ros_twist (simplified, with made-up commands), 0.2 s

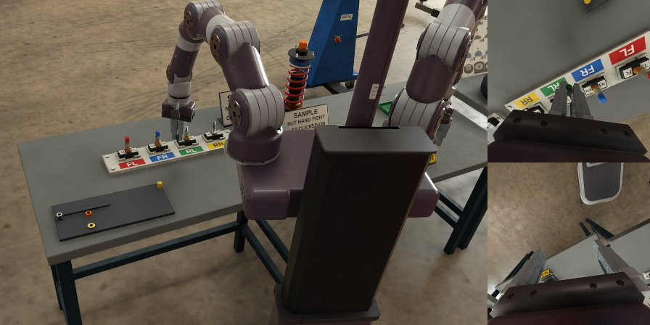R 270 -366 229, 0 0 -100, 0 100 0, 94. L 470 352 100, 0 1 -100, 31 95 0, 13. Base. Camera -859 378 1013, 78 -15 -60, -12 -99 9

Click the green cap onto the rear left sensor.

right_twist: {linear: {x: 0.001, y: -0.002, z: -0.001}, angular: {x: 0.00, y: 0.00, z: 0.00}}
right_gripper: {position: 0.094}
left_twist: {linear: {x: 0.194, y: -0.083, z: 0.050}, angular: {x: -0.02, y: 0.00, z: 0.51}}
left_gripper: {position: 0.000}
cmd_vel: {linear: {x: 0.000, y: 0.000}, angular: {z: 0.00}}
